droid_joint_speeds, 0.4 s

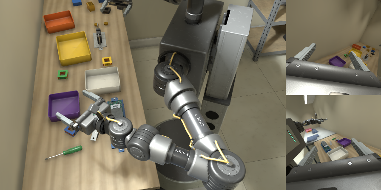R joints 52 51 -33 117 -44 34 -105, 464 -133 283, -4 100 -7, 100 5 2, 110. L joints 92 135 -84 143 -9 8 -86, 334 478 327, 96 -28 -7, -28 -96 -1, 110. Torso joints 642. Base. Camera -90 939 1049, 23 -61 -76, -94 -34 -1

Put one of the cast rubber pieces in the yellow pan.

[0.01, -0.01, -0.01, -0.01, 0.00, -0.01, 0.00, 0.00, 0.00, 0.01, -0.01, -0.01, 0.00, 0.01, -0.01, 0.00, 0.000, 0.000, 0.000, 0.548]
